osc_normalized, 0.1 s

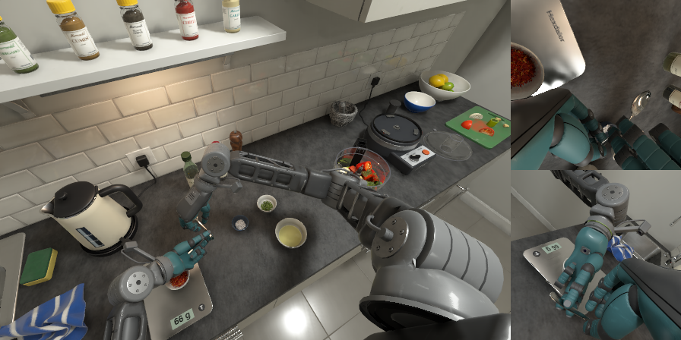R 477 -258 126, 0 1 -100, 36 93 1, 12, tips 16 32 125, 24 59 126, 6 58 126, -10 41 59. L 442 -241 112, -35 -94 3, -13 8 99, 0, tips 16 -40 125, 24 -55 125, 7 -52 125, -10 -42 56. Base. Head -63 50. Camera 194 -69 733, 29 -57 -77, -89 -45 0

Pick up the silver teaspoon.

[0.000, 0.000, 0.000, 0.000, 0.000, 0.000, 0.34, 0.000, 0.000, 0.000, 0.000, 0.000, 0.000, 0.000, 0.000, 0.000, 0.000, -0.001, 0.008, 0.000, 0.000, 0.000, 0.000, 0.000, 0.000, 1.00, 0.000, 0.000, 0.000, 0.000, 0.000, 0.000, 0.000, 0.000, 0.000, 0.000, 0.000, 0.000, 0.000, 0.000, 0.000, 0.000, 0.000]
